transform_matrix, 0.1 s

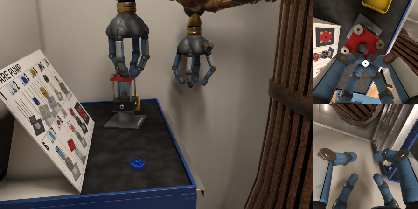R 203 -332 103, 0 0 -100, 89 -45 0, 66, tips 0 -43 179, 42 0 179, 0 42 179, -42 0 179. L 461 -145 191, 0 0 -100, -48 -88 0, 17, tips 0 18 179, 18 0 179, 0 -19 179, -19 0 179. Base. Camera 490 804 382, -11 -94 -31, -99 13 -2
right matrix: 0.451 0.892 -0.002 0.203 0.892 -0.451 0.000 -0.332 -0.001 -0.002 -1.000 0.103; gripper: 0.066; thumb: 0.000 -0.043 0.179; index: 0.042 0.000 0.179; middle: 0.000 0.042 0.179; ring: -0.042 0.000 0.179
left matrix: 0.879 -0.476 0.000 0.461 -0.476 -0.879 -0.001 -0.145 0.000 0.001 -1.000 0.191; gripper: 0.017; thumb: 0.000 0.018 0.179; index: 0.018 0.000 0.179; middle: 0.000 -0.019 0.179; ring: -0.019 0.000 0.179
base: 0.000 0.000 0.000

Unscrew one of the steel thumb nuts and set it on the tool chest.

right matrix: 0.451 0.893 -0.002 0.203 0.893 -0.451 0.000 -0.332 -0.001 -0.002 -1.000 0.104; index: 0.043 0.000 0.179; middle: 0.000 0.043 0.179; ring: -0.043 0.000 0.179
left matrix: 0.586 -0.810 -0.003 0.462 -0.810 -0.586 0.000 -0.144 -0.002 0.002 -1.000 0.196; gripper: 0.022; thumb: 0.000 0.022 0.179; index: 0.022 0.000 0.179; middle: 0.000 -0.022 0.179; ring: -0.022 0.000 0.179
